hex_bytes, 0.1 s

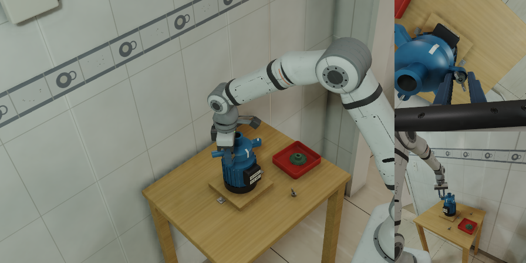R -16 1003 1023, 0 100 0, -15 0 -99, 24. Base. Camera 1210, -7 65 75, 99 11 0

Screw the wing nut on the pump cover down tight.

8058038048077F5800FFF800800800
